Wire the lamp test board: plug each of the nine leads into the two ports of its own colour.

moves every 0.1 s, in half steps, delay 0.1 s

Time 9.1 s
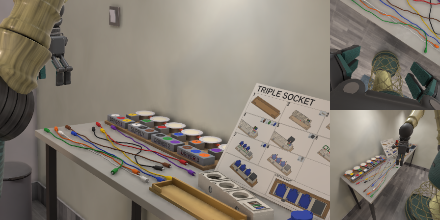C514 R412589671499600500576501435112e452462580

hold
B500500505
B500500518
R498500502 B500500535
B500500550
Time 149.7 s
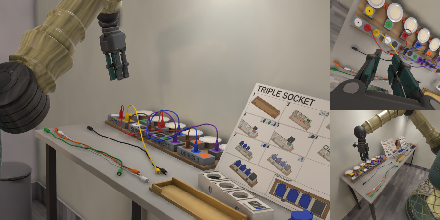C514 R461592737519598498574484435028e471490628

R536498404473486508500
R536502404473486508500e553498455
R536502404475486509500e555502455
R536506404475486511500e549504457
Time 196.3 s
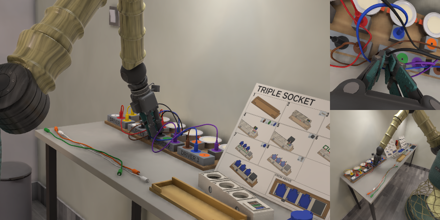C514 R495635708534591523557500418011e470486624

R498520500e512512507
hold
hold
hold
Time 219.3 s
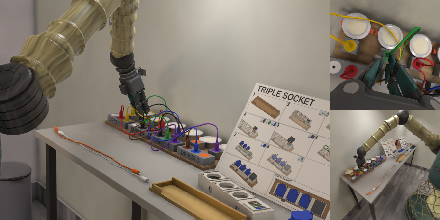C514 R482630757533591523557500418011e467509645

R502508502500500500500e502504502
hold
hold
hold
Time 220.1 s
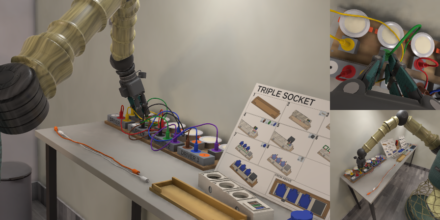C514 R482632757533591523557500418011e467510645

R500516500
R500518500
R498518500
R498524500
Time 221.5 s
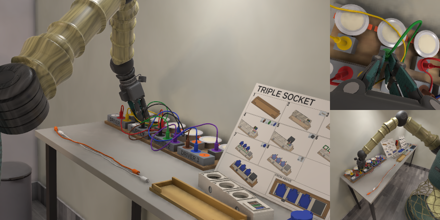C514 R482636757533592523557500418011e466512647

hold
R498496500500500498516
hold
R498498498500500500500
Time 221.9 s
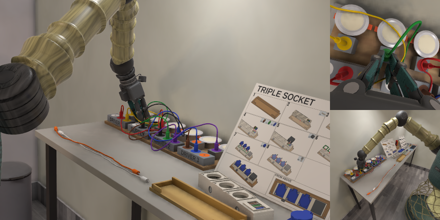C514 R482636757534591523557500418023e466512647

hold
R500500500
R498494502
R498486500e504496494
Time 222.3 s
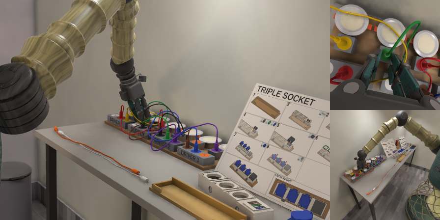C514 R482635757533592523557500418027e467511647

R500472500e507490488
R500458500e507482484
R500442500504504506500
R498428500505508514500
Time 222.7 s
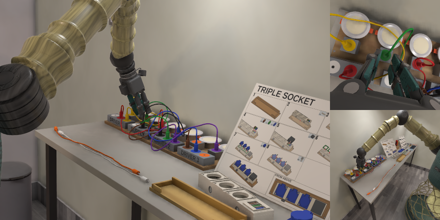C514 R482628757533592523557501417028e467509645

R498418500507512522500
R498412500510516529500e557476449
R492410498512518533500e561480445
R486410495512520533500e553480447
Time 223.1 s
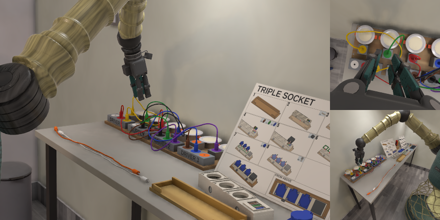C514 R481610757519595527546515413028e476503636

R466424494512520533500
R444440491512518533500
R429462488510518533500
R419478487510520533500
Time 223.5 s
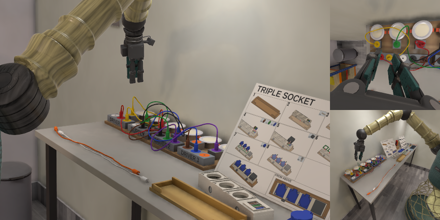C514 R473595755500594534528532410028e484498625

R416492489510520531500e511490479
R414496489510520531500
R414500489512520533500
R417504487512520533500
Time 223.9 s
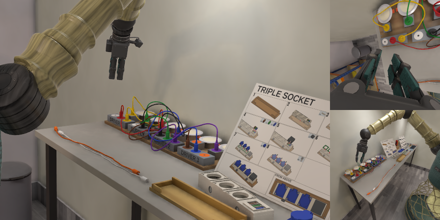C514 R455593753485589542505543410028e486494620

R417508487510522533500
R419508487510522531500e496492494
R419510487510522531500e492492498
R419512487510522531500
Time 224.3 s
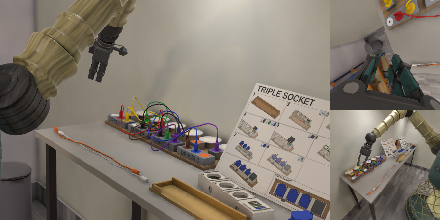C514 R437594750473581553480549415028e485492618

R418516489508522531500
R420520489508522531500
R423524488508522531500
R425528488508522529500
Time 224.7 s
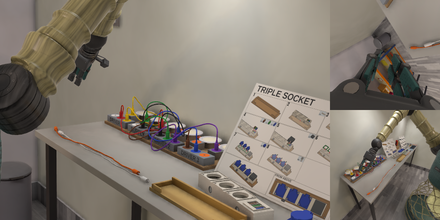C514 R420598748465570563455546424028e479489620

R429534488508524529500
R434544490506524528500
R446558491506524528500e467524546
R460570492506526528500e479540553
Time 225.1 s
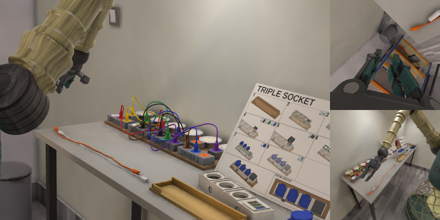C514 R405606745464559573433538436028e469488626

R476578495506526528500e499558554
R488582497504526528500e515574553
R498580500504526528500e525580548
R504572498502526528500e530580542
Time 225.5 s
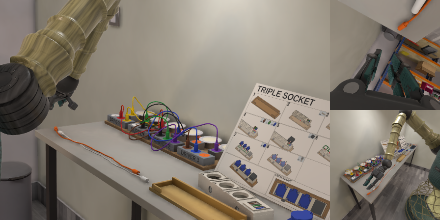C514 R401623745468548581415523453028e468500638

R504560498502526528500e530574534
R502546498500526526500
R504532498501522522500
R502518500501514516500
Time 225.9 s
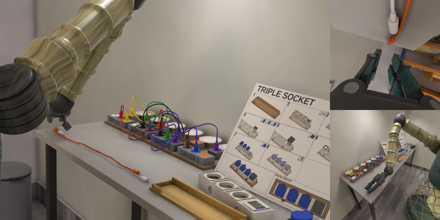C514 R401635744475542587405505470028e473516646

R502508500500508508500
hold
hold
hold
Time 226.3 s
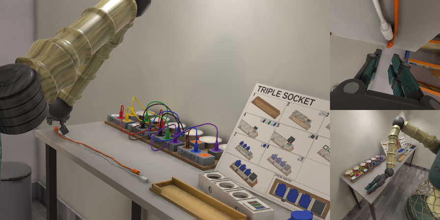C514 R402637744478541589403500476028e476520647

R502510500500500500491
R502520500
R502524500
R500522500
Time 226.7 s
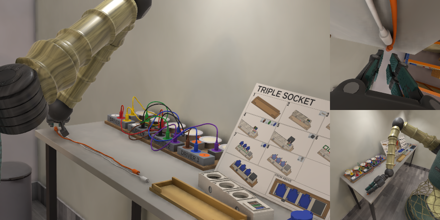C514 R402640745478541589403500476019e476522648

R500516500
R498510500
Re494500504
R500502498
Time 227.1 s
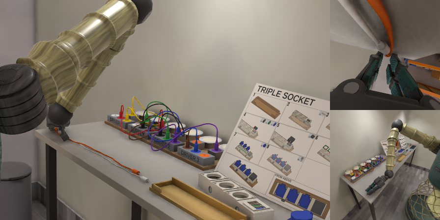C514 R402643745478541589403500476019e477526649

R500502500500498500481
hold
hold
hold
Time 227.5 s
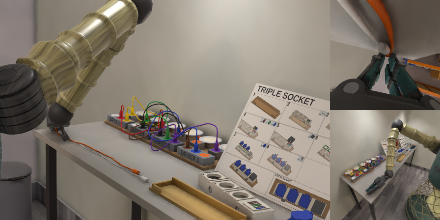C514 R402643744477540588403500475011e477526649

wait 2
R500492500
R500478500500500498500
R504456496498496494500
R510436493495490488500e488422465
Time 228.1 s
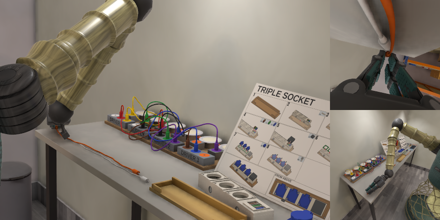C514 R402640744477541588403501474011e476524648

R523422483491482479500e485398447
R533418478489478475500e488390433
R548426473490476473500
R560438469488476471500
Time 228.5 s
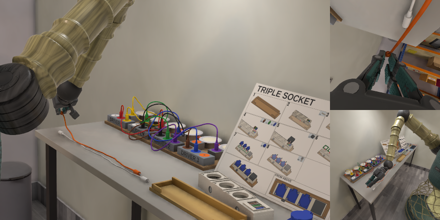C514 R408624741472549582409513461011e475505638

R572452468488476471500
R578460468488476471500
R580468469490476473500
R582472469490476473500
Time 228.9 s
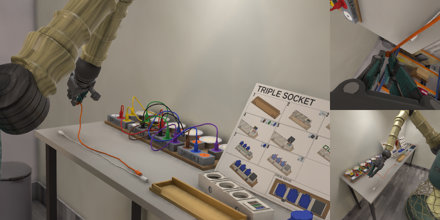C514 R424613734470562573422528444011e479490622

R584476469488476471500
R582478471488476471500
R580480471488476471500
R582482471490476471500e531490454
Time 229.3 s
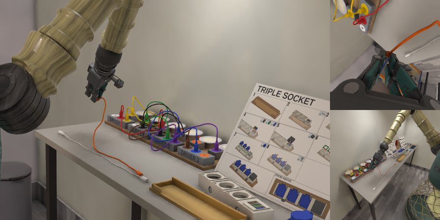C514 R441608727472573562440537429011e486485609

R584484471490476471500e533496456
R582486471488476471500e526496459
R580486471488476471500e520496463
R582486471490476471500e518496467
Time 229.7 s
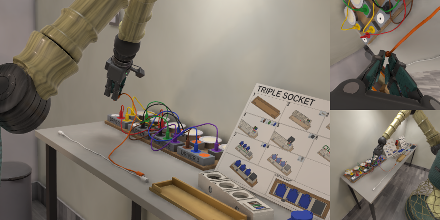C514 R460605720478583551463541417011e493484599

R580488471490476473500e514496471
R582490471488476473500e511496475
R580490471488476471500e507494478
R582490471490476469500e505494478
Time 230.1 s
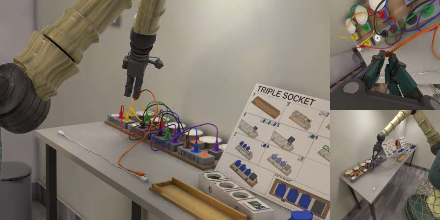C514 R477602714487590541487540409011e497483592

R582490471490476471500
R582492471488476471500
R582494473488476471500
R582494475490476471500e501494490
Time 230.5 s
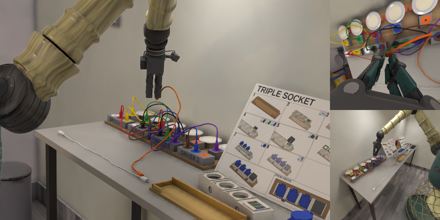C514 R495601707500594533512533406011e499482587

R582496475490476471500e503496490
R584498475490476471500e498496494
R583504479490476471500e498498500
R583510485490476471500e498502508
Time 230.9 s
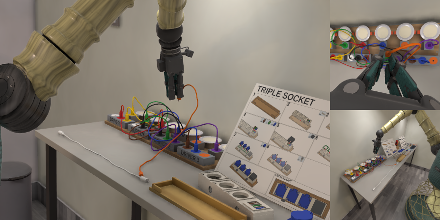C514 R514600702514595527534521408011e500482584

R579526491490476469500e495506524
R574544494490476471500e490510537
R554566497491480475500e487512551
R530580496493486484500
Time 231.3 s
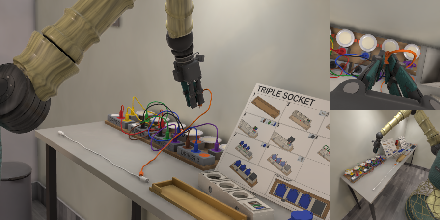C514 R531607699529593523552505415011e500483587

R505588490497492490500
R487586483e479514553
R471566474
R464546466
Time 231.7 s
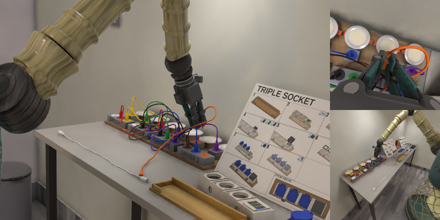C514 R531625697534591523557500418011e496486599

R475528477
R488522491
R498514500
hold
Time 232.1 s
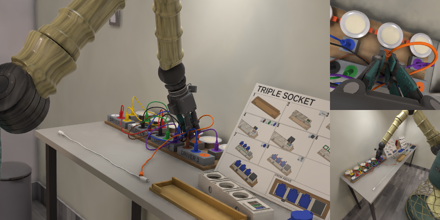C514 R527631693534591523557500418011e491486604

hold
hold
R498500500
hold
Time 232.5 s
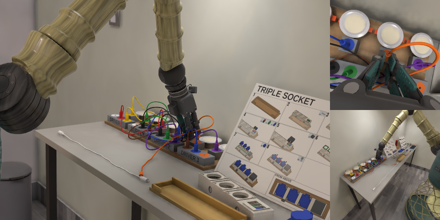C514 R527631693534591523557500418011e491486605

R500502500
hold
hold
R498500500
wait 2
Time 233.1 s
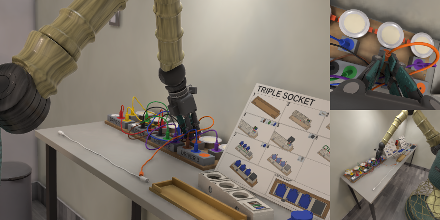C514 R527632693533591523557500418011e491486605

R498504500
R498508500
R498512500
R500514500e504508506
R500518498
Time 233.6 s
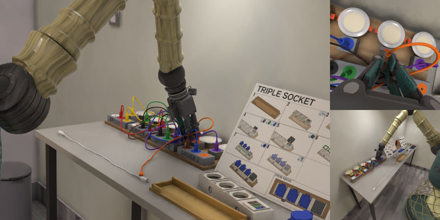C514 R527634693533591523557500418011e491487606

R500520498
R498524500
R500528500
hold
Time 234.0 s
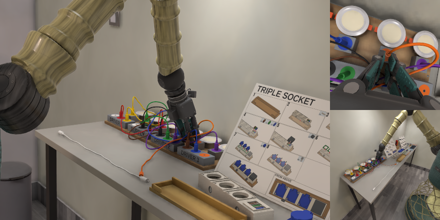C514 R527636693534591524557500418011e489487609

hold
R500528500
R500532500
R500532500
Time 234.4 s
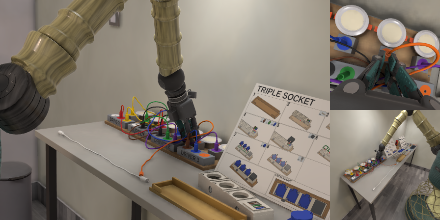C514 R527636693534591524556500417011e490488609

hold
hold
R500514498
R500498498
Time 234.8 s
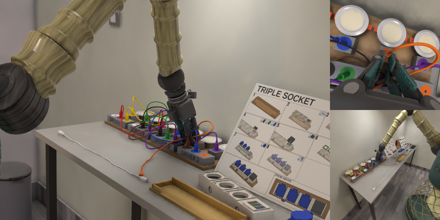C514 R527636693534591524556500417011e490488609

R498496498
R498496500
hold
hold
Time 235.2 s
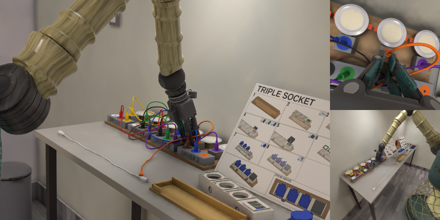C514 R527636693533592522557500418011e490488608

R498498500500500500500
hold
hold
hold
hold
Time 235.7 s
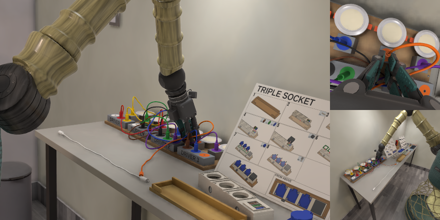C514 R527636693533592522556500417011e491488608

hold
hold
hold
R498498500500500500516
hold
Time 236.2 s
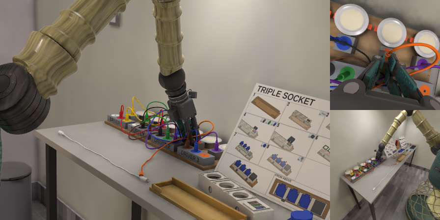C514 R527636693533592522556500417011e491488608

hold
hold
hold
R498492498
